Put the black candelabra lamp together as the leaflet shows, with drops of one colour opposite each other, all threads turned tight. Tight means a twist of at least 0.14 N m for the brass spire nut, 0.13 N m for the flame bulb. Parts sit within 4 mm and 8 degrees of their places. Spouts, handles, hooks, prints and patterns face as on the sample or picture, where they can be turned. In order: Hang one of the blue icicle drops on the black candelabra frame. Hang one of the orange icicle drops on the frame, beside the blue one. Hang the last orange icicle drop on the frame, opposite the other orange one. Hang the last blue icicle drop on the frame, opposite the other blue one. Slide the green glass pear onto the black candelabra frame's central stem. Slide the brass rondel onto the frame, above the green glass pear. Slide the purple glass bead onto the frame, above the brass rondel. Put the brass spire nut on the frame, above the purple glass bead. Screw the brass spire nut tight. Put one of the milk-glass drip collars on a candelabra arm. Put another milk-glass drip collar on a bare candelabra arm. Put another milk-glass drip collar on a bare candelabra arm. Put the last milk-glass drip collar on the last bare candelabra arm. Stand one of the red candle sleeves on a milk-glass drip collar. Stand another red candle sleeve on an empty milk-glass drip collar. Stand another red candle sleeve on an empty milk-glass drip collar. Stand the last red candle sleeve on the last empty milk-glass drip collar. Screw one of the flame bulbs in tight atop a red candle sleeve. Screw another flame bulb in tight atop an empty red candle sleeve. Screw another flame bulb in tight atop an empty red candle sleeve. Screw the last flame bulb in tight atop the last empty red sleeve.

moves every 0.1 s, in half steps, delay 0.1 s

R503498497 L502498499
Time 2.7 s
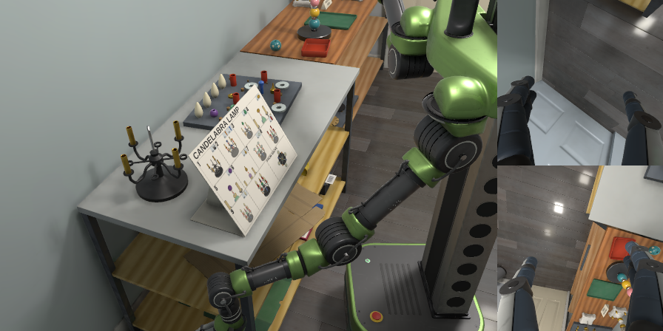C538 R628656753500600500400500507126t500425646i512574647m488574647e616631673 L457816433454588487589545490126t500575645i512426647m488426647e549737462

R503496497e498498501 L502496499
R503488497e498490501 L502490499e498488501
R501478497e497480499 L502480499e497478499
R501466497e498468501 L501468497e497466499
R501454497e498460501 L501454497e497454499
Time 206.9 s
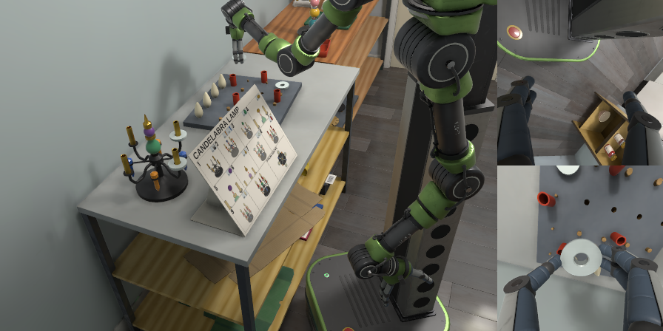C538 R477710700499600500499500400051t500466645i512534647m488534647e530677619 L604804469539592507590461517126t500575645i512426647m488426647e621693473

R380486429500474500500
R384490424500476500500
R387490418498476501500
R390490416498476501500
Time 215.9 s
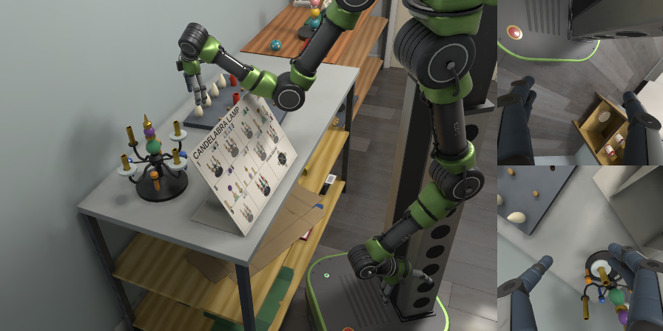C538 R443695599500600499546499411082t500450645i512549647m488549647e525687579 L604804469539592507590461517126t500575645i512426647m488426647e621693473

R589524613502534499500
R588524612502534499500
R588524612502534499500
R588524609502534499500
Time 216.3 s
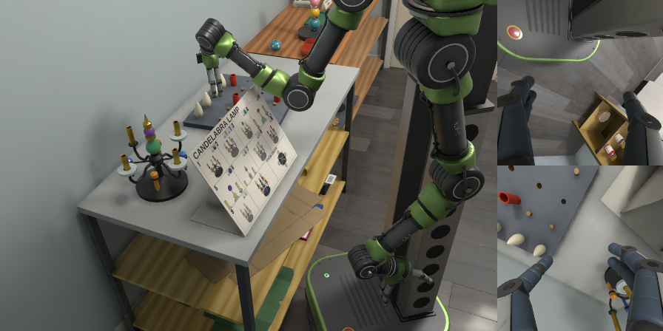C538 R459700621499600499526499403082t500450645i512549647m488549647e534691585 L604804469539592507590461517126t500575645i512426647m488426647e621693473

R589524610502534499500
R588524612502534499500
R588524612500534500500
R588524612500534500500
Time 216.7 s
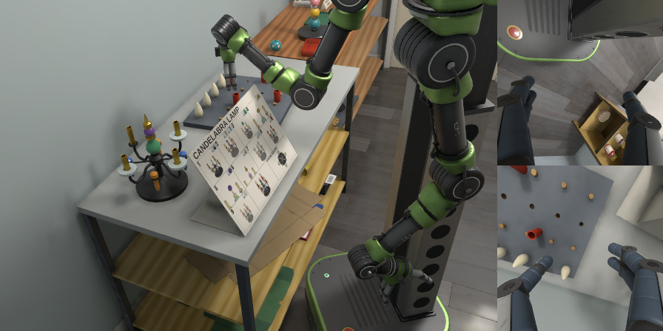C538 R473704639500600499506499400082t500450645i512549647m488549647e541693589 L604804469539592507590461517126t500575645i512426647m488426647e621693473

R589524610502534499500
R588524612502534499500
R587524610502534499500
R587522610502534499500
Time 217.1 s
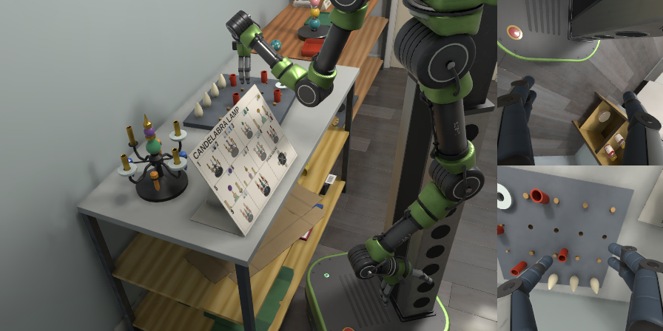C538 R488709658500600499486499401082t500450645i512549647m488549647e545693594 L604804469539592507590461517126t500575645i512426647m488426647e621693473

R587522610502532499500
R589524610502532499500
R589524610502534499500
R588524612502534499500
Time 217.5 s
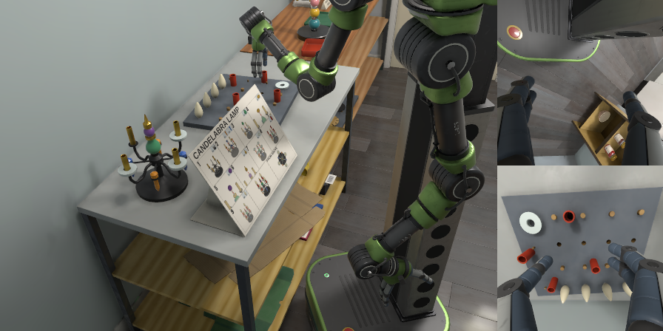C538 R500712674500600499470499405082t500450645i512549647m488549647e548692601 L604804469539592507590461517126t500575645i512426647m488426647e621693473

R585528608502534499500
R578548599503532500500
R567570582503526500500
R548582554503518500500
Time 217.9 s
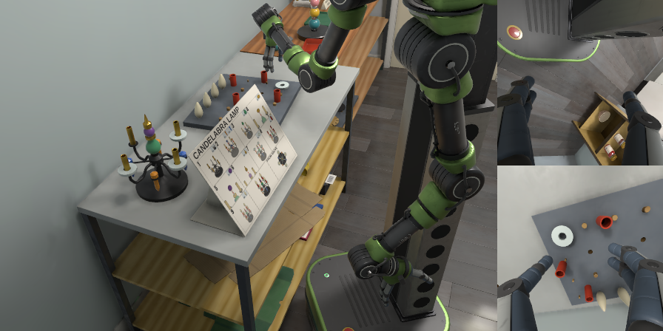C538 R516718695500600499450499413082t500450645i512549647m488549647e549689610 L605804469539592507590461517126t500575645i512426647m488426647e621693473

R528578529
R510554510
R503528500
hold
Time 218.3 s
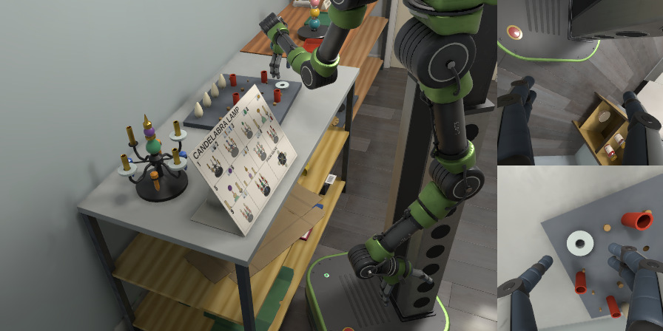C538 R522731703500600499443499418082t500450645i512549647m488549647e551688612 L605804469538592507590461517126t500575645i512426647m488426647e621693473

R500502497500500500500
hold
hold
R498522501t500505500i500496500m500495500
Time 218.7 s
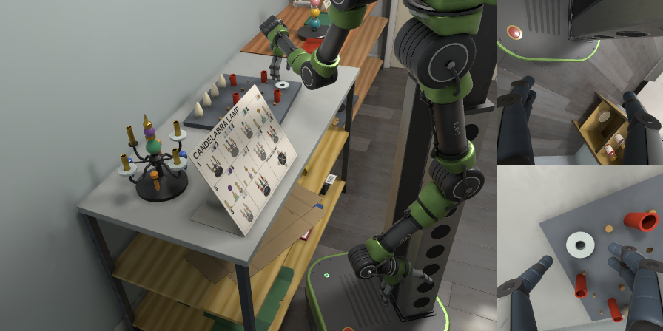C538 R522732702500600499443499418082t500450645i512549647m488549647e551689612 L605804469539592507590461517126t500575645i512426647m488426647e621693473

R498546501
R498566501t500505500i500496500
R500568500t500505500i500495500m500495500
R500556500t500505500m500495500
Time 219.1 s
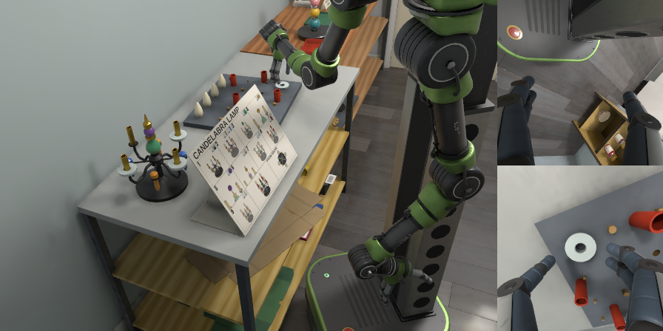C538 R522739703500600499443499418074t500454645i512546647m488545647e551689612 L604804469538592507590461517126t500575645i512426647m488426647e621693473

R502540499t500505500i500495500m500495500
R502522499t500505500i500495500m500495500
Rt500505500i500495500m500495500
Rt500505500i500495500m500495500
